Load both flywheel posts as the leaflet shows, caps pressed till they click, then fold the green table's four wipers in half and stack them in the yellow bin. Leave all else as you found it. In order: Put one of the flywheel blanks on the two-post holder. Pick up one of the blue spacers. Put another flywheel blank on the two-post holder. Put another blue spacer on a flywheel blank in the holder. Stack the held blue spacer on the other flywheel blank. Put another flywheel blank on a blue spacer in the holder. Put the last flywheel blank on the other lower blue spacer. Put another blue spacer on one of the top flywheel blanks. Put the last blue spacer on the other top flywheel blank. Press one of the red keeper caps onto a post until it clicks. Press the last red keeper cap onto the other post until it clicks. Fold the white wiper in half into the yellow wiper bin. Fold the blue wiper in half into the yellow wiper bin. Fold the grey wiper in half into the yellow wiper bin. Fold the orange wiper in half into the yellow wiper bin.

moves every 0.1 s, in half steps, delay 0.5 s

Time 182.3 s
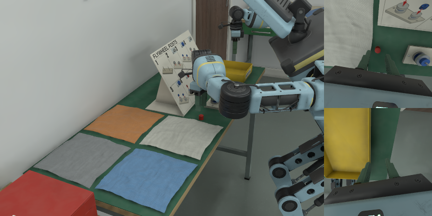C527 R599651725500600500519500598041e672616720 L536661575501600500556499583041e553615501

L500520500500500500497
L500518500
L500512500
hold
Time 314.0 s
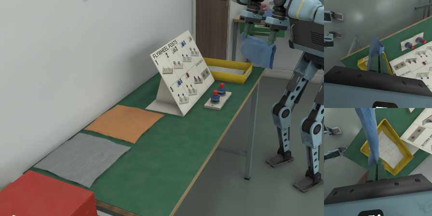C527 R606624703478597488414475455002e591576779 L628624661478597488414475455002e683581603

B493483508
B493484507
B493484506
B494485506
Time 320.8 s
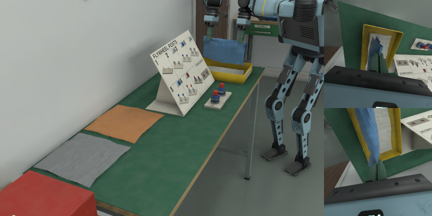C527 R561633726488597478452475416002e583582813 L602634703488597479452475416002e663582660

R496514491 L496514491
R493514487 L493516487
R492516485 L492518485498500499500
R491518482499500502500 L491518482
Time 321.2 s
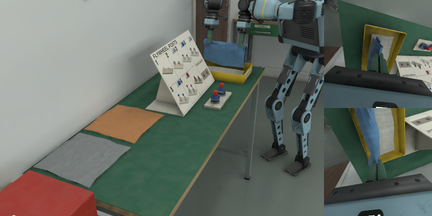C527 R562638728488597478452475416002e583583814 L602638704487597479452475416002e663584661

R491520482 L489518481497500501500
R490520479497500501500 L490520479
R489520481497500501500 L490522479499500502500
R489520481 L490522479498500504500
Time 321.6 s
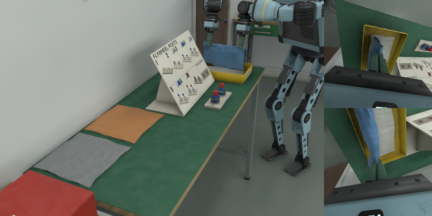C527 R561641726488597478452475416002e583585812 L602641703488597479452475416002e664586660

R489522481498500504500 L489520481496500503500
R490520479496500503500 L489520481
R492520480 L489520481497500501500
R489520481497500501500 L490520479
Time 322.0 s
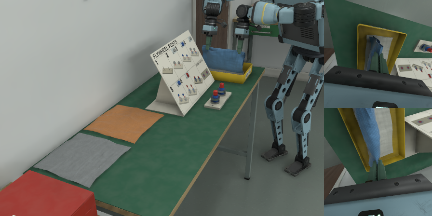C527 R558646722487597478452474416002e584587808 L599646699488597477452474416002e664587660

R489520481 L491520482497500501500
R491520482496500503500 L491520482496500503500
R492520480496500503500 L491520482496500503500
R491520482496500503500 L491518482496500503500
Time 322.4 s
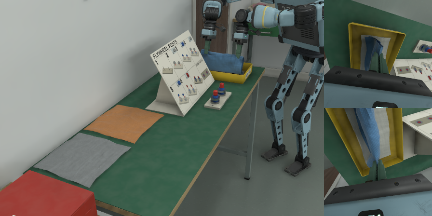C527 R556650718486596476452472417002e584590804 L597650694486596476452472417002e665589660

R491518482496500503500 L489518481496500503500
R491518482496498503500 L489520481496500503500
R491518482496500503500 L491520482496500503500
R491520482495500502500 L491520482496500503500
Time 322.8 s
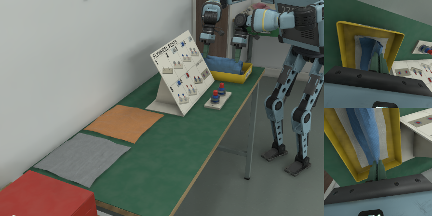C527 R554655714485595474453470417002e585592800 L595655690485595474452470417002e665591660

R491520482495500502500 L491518482496500503500
R489518481496500503500e505504482 L491518482496500503500
R491516482496500503500e505502480 L492516485496500503500
R492514485 L492516485
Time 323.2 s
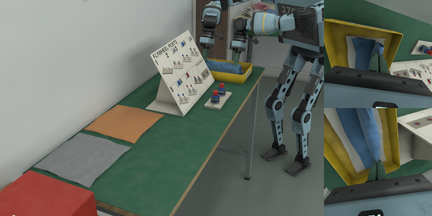C527 R552659710483594472454467418002e586595796 L593659686484594471453467418002e665593660

R494512486497500501500 L491514487497498501500
R496514487497500501500 L495514488497500501500
R494510490 L496508491
R496506494499500502500 L496506491
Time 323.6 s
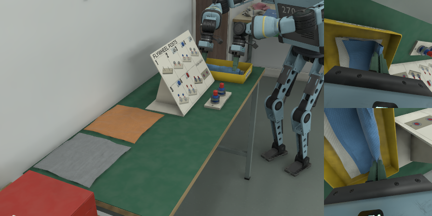C527 R550663706482593469454464419002e587597792 L591663682482593469453464419002e665595661

R497504496
hold
R500500500
hold
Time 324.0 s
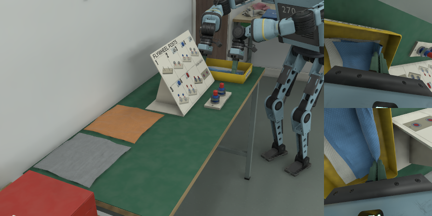C527 R548667703481592467454462420002e589599788 L589667679481592467454462420002e665596662

hold
R504494506501500498500 L504494506
R507486513504500497500 L507486513503498499500
R509478518506500496500 L509478518506498496500
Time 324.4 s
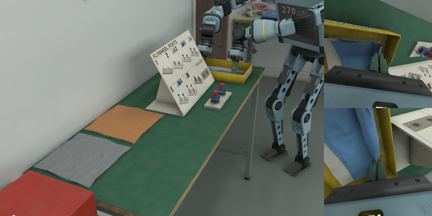C527 R548667701480592467454461420002e590599787 L589668678481592467454462420002e665597662

R513476522507500495500 L513476522507500495500
R514474525507498495500 L515474523507500495500
R511472526509498496500 L515474523507500495500
R514472525509500496500 L514472525509500496500
R514472525507500495500 L514472525509500496500
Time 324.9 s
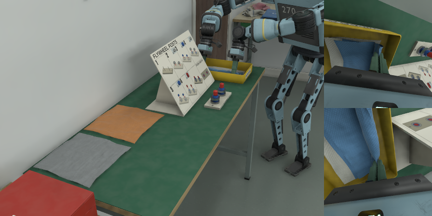C527 R548666703481593468454463419002e589598788 L589666679481593467454462420002e665596661

R512472524507500495500 L514472525509498496500
R511472526509500496500 L513472527507498495500
R514474525509500496500 L513474527506500496500
R514472525506500496500 L512472524506500496500
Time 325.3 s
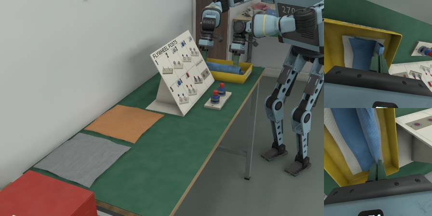C527 R551660708485595473453469417002e587595792 L592660685485595472453468418002e665594660

R513472527506500496500 L512472524506500496500
R511472526506500496500 L514472525506500496500
R512472524506500496500e495476515 L513472527507500495500
R512472524507500495500 L512472524507500495500
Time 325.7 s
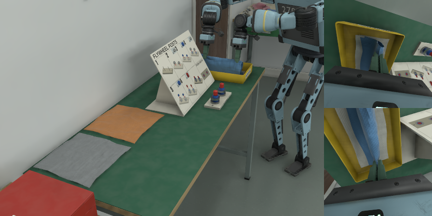C527 R554654714488597479452476416002e585591796 L596654690488597478453475415002e666591659

R511472526509500496500 L512472524506500496500
R514472525508500497500 L514474525506500496500
R512474524506500496500 L512476524506500496500
R511480523507500495500 L511478523509500496500
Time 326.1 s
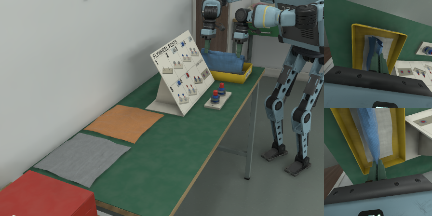C527 R557648719491598483451481415002e584588801 L598648696490598483452480415002e665589659

R511490519507500495500 L510488521509500496500
R508496515506500496500 L508498515506500496500
R504500511505500498500 L506500510504500497500
R503500508505500498500 L505500507504500497500
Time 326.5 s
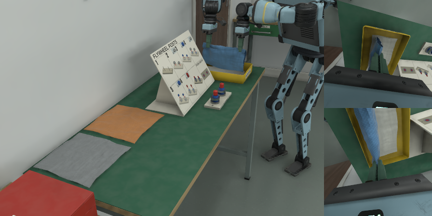C527 R560641725493599489451487414002e583584804 L601642701493599488451486414002e665587659

R503500504
hold
hold
hold
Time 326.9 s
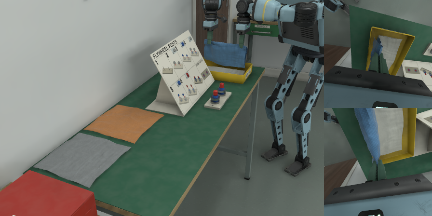C527 R562639729497600493451493413002e583582806 L603639706496600493451492413002e664586659

hold
hold
hold
hold
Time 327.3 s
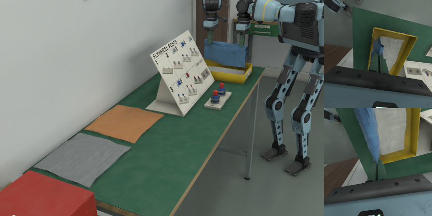C527 R563639730498600496450495413002e583582806 L604639707497600495451494413002e664587659

hold
hold
hold
hold
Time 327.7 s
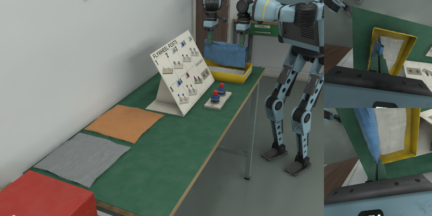C527 R563639730498600496450495413002e583582806 L604639707497600495451494413002e664587659

R499504497 L498504499
R498508495 L497506496503500499500
R497512492501500498500 L496512491
R494514490 L495514488503500499500
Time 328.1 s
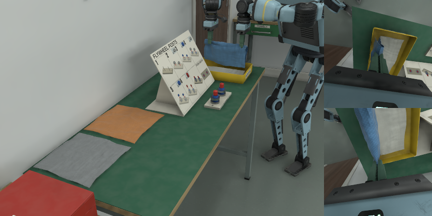C527 R563639730498600496450495413002e583582806 L604639707497600495451494413002e665587659

R495516488503498499500 L496516487503500499500
R494518486 L494518486503500499500
R491520482 L490520484
R489520481 L489522481
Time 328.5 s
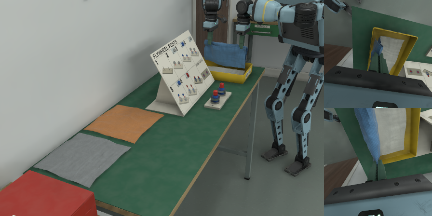C527 R563639729498600496450495413002e583582805 L604640706498600496451495413002e665587659

R490520479 L490522479
R490522479 L490522479
R492522480 L489522481
R489522481 L489522481
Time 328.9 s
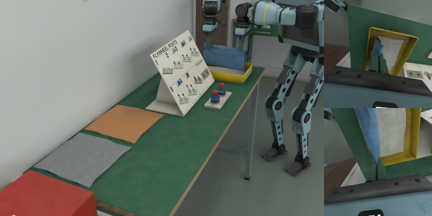C527 R561643727499600497451497413002e584584801 L603643703498600497451497413002e665589658

R489522481 L489522481
R489522481 L490522479
R490522479 L492522480
R492520480 L491520482
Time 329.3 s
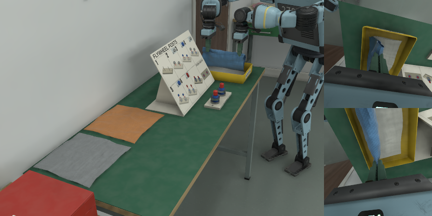C527 R559648722499600497451497413002e585586795 L600648699498600498451497413002e666591658

R491520482 L490520484
R491520482497500501500 L490522484497500501500
R491522482 L491522482
R491522482 L491520482
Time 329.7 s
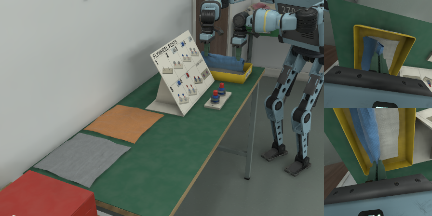C527 R556653718498600497451497413002e586589790 L598653694498600498451497413002e666593659

R491520482 L491520482
R491520482 L491522482
R493520483497500501500 L492522485499500502500
R494520486 L494520486
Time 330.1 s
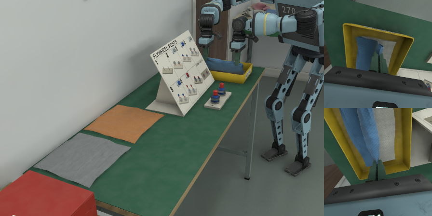C527 R554658714498600496451496413002e589591784 L596658690498600497451496413002e666595659

R493518487 L493518487497500501500
R495516488499500502500 L494516490
R497512492 L495512493
R497508496 L496508494
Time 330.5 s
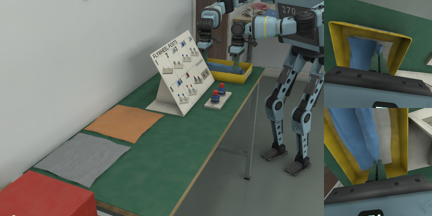C527 R552663710498600496451495413002e592593777 L594663686498600496451496413002e666597661

R499504497 L499504497
R498502499
hold
hold
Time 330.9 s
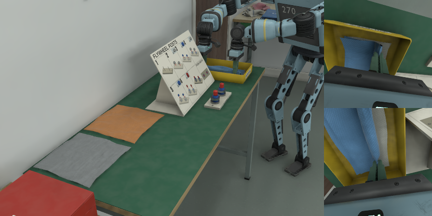C527 R551667707497600495451494413002e594595772 L592667684497600495451494413002e666598662

hold
R499500497497500501500 L499500497497500501500
R496500494494500504500 L496500494494500504500
R496502491491500504500 L494502490490500506500
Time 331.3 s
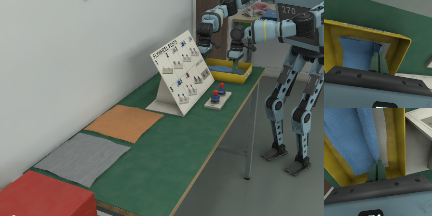C527 R551667707497600495451494413002e595596771 L592668683497600495451494413002e666599662

R495502488488500505500 L493502487488500505500
R495502488491500504500 L494500490491500504500
R496500491494502504500 L495498493493500505500
hold
R500500500497500501500
